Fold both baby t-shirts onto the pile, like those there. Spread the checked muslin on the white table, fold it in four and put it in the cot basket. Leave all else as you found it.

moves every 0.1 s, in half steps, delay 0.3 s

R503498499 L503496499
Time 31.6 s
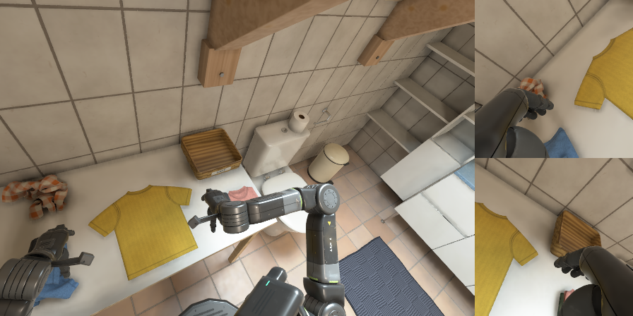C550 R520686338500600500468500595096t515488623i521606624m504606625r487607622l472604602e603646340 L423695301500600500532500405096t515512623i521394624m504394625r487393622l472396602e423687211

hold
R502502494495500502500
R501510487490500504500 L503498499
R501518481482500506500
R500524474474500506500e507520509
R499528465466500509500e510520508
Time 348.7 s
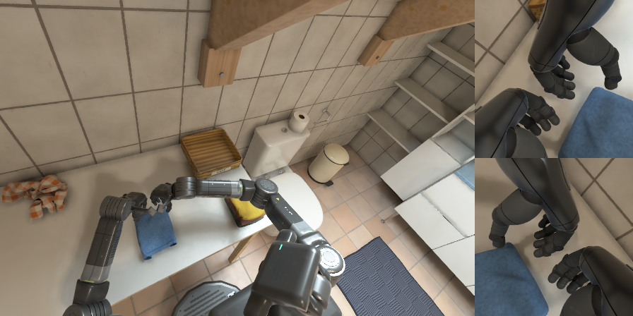C550 R476731361505599489416510554045t515517624i521577625m504577626r487577622l472580610e573689365 L457731352506599490494490401045t515483624i521423626m504423625r487423622l472421610e446711262

hold
R500502500499502502500 L501502498
R496506498 L501506498501498498500
R497512497499502502500 L501512498
R495514496497502501500 L501514498499498497500
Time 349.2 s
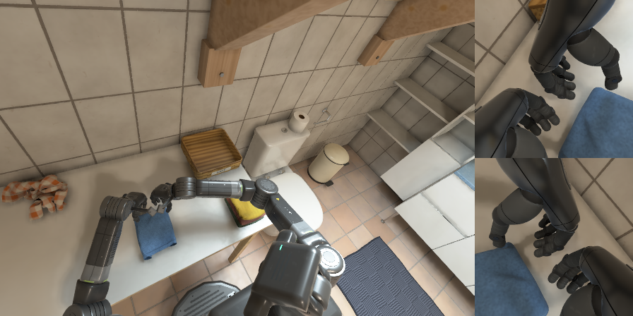C550 R476731361504599489416510554045t515517624i521577625m504577626r487577622l472580610e573689365 L457731352506599490494490401045t515483624i521423626m504423625r487423622l472421610e446711262

R497518497497504503500 L501518498499496497500
R498518499497504503500 L503520499500496496500
R502522501 L503520499
R502522501 L503520499
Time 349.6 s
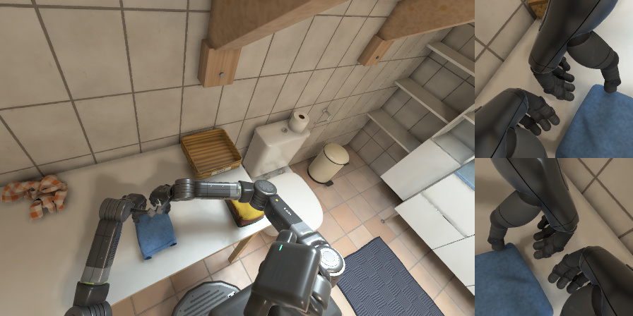C550 R474734361503599487417510555045t515517624i521577625m504577626r487577622l472580610e572691364 L456734352508599490495490401045t515483624i521423626m504423625r487423622l472421610e446712261

R501522498 L503522499
R503520497 L503520499
R503518497 L503518499
R503514499 L503514499
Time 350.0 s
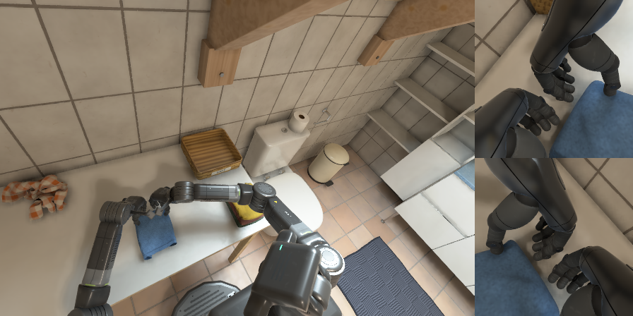C550 R474739361502599486418510556045t515517624i521577625m504577626r487577622l472580610e572694363 L456739352510599490496490401045t515483624i521423626m504423625r487423622l472421610e447715259

R503508499 L503508499
hold
hold
Rt499500500
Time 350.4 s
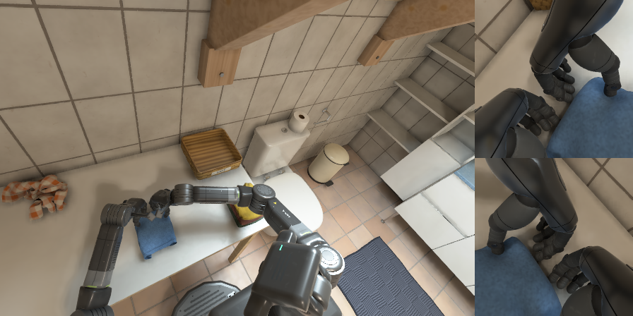C550 R474742360502599486418510556045t515516624i521577625m504577626r487577622l472580610e572696362 L456742352510599490496490401045t515483624i521423626m504423625r487423622l472421610e448716259

Lm500499500
Lt500501500
Rr500498500l500499500 Lt500499500i500501500m500499500r500502500l500502500
Rt500505500i500497500m500498500r500494500l500493500 L503502497t500495500i500503500m500501500r500506500l500506500
R503502497t501509499i500495499m500497499 Lt501491499i500505499m500502500
Rt501513498i500493499m500496499 L502502494t501488499i500506499m500504500
R505502498t501509499i500496500r500497500l500497500 Lt501491499r500503500l501503500
R505500498t501510499i500495500m500496500r500497500 L503502497t501489498i500505499m500504499r500503500l500503500
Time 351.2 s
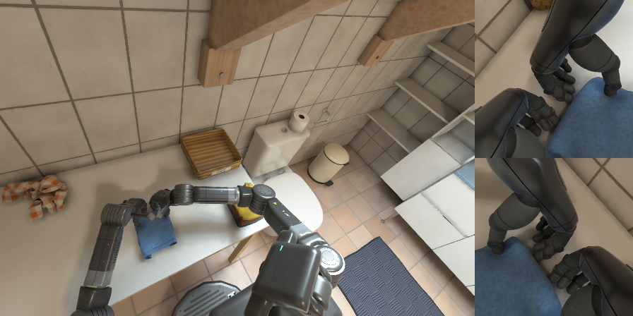C550 R474742360502599486418510556045t515517624i521576625m504577626r487575622l472578610e572696362 L456742352510599490496490401044t515483624i521424626m504423625r487425622l472423610e448716259

Rt500508499i500495500m500496500r500496500l500497500 L503502497t501490498i500505499m500504499r500504500l500504500
R503500497t500509498i500495499m500496500r500496500l500496500 L504502495
R503502497t500508498i500495499m500496499r500496500l500495500 Lt500493499i500503500m500503500r500502500l500503500
R506502496i500496499m500496500r500496500 L503502497t500494499i500503500m500503500r500502500
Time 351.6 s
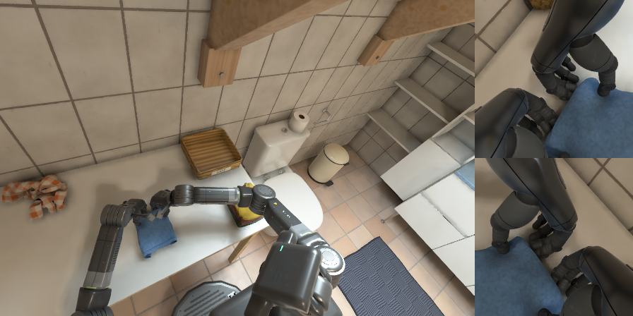C550 R475742360502599486418510556030t516526623i521570625m504573625r487570622l472572610e573696362 L456742351510599490496490401031t516475623i521430624m504427625r487430622l472428610e448716258

Rt500505499i499496499l501497500 L503502497502498501500i500503500r500502500l500502500
R505500498m500498500 L504502495t500494499i500504500m500503500r500503500l500502500
R503500497499502502500t500504500i500496500m500498500r500498500l500498500 Ll500503500
R504500495m500498500e503496503 L504502495t501494499i500504499m500502500r500502500
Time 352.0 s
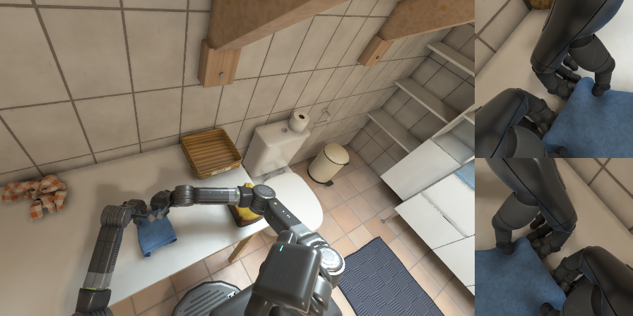C550 R475742359502599486418510556018t516533622i521565624m504567624r487565622l472567610e573696362 L457742350510599490496490401021t516469622i521434624m504431624r488433622l472432610e448716257

R506502496502500501500t501505499m500498500r500498500l500498500 Li500504499m500503500r500502500l501503500
Rt501506499i500495499m500497500r500497500l500497500 L504504495503500499500t501494499r500502500
R504502495m500497500 L504504495i499504500r500502500
R504502495 L504504495m500502500r500502500l500501500
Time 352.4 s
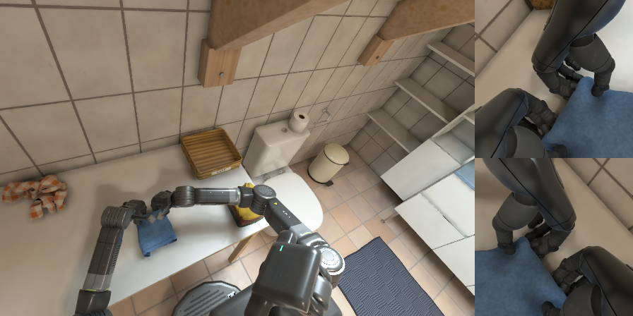C550 R475742359501599486418509557014t515535622i521563625m504565625r488562622l472565610e573696363 L457742350510599491497491400016t515466622i521437624m504433624r488436622l472434610e448716257

R506502496499500502500t501505499i499495499m500497500r500498500l500498500 L504504495t500495499i500504499m500503500r500502500l500502500
R506502496t501505499i499494499m500497499 L504504495t501494499i500505499r500502500
Rt501506499m500497499r500498500 L505504493m500503500r500502500l500502500
R504502495t501506498i500493498m500497499r500498500l500498499 L505504493m500503499r500502500
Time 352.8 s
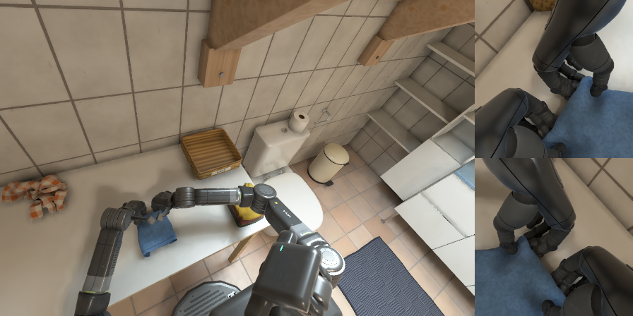C550 R475742358501599487418508557010t515537622i521562625m504563625r487560622l472562610e574696363 L457742349510599492497492400012t516464622i521438625m504435625r488439622l473437610e448716255

R507502494502500501500m500497499 L505504493500500500500t501494498i500506498r500502500l500502500
Rt501506498m500496499 L504504495502500501500m500503499r500502500
R506502496r500499500 L502504494
L502504494
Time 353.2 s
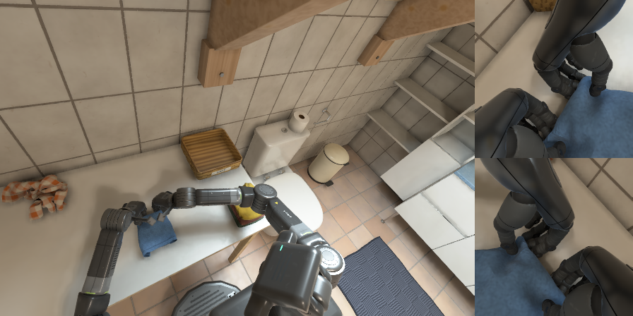C550 R476742358500599487418508557009t515538623i521562625m504562625r487558622l472560609e574696363 L458742349510599492497492400009t516462622i521439625m504437625r488441622l473439610e448717255

Lt500495499i499505499
hold
hold
Lm501503500r500501500l500501500
